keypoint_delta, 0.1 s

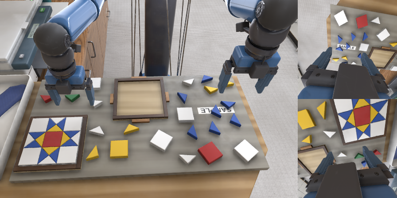R -217 548 441, 0 100 0, -100 0 -1, 94. L 259 455 418, 0 100 0, -100 0 -1, 94. Base. Camera 669, 2 77 63, 100 -2 0

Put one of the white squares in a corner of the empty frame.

R500500501500499499500499499 L500500501500499499500499499 B522494497
